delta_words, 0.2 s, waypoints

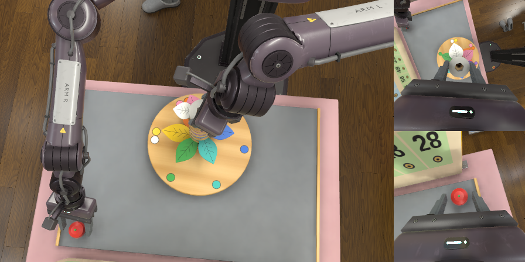R -321 990 -25, -13 82 -56, -97 0 22, 62. L 11 693 212, -31 94 15, 44 0 90, 49. Base. Camera 1044, 0 97 24, 100 0 0

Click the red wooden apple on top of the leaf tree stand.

R left 2 down 13 near 6 tipaway 0 close 40 L right 1 down 12 close 10 B500500500
